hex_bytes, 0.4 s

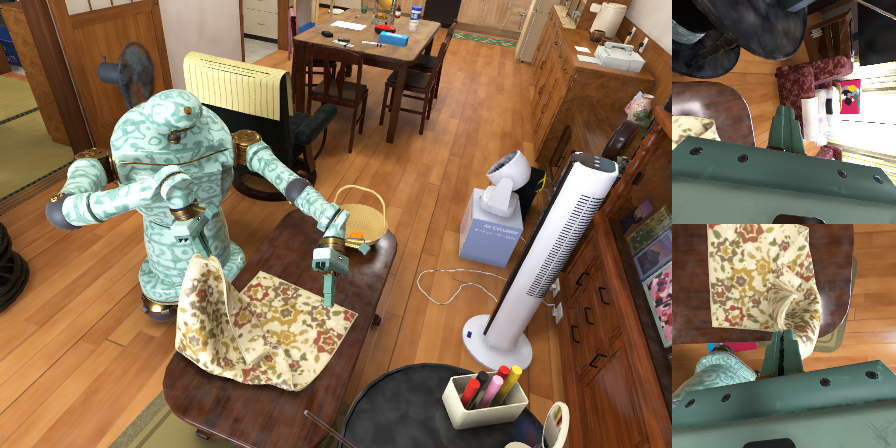R -286 761 803, 28 96 -9, -17 -5 -98, 3. L 49 755 652, 0 54 -84, -51 -72 -47, 0. Camera 1598, 5 62 78, 100 -9 0

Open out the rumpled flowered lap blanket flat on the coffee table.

7FD7F28428097F3800FFF7F07B67F082F7FE808FFF
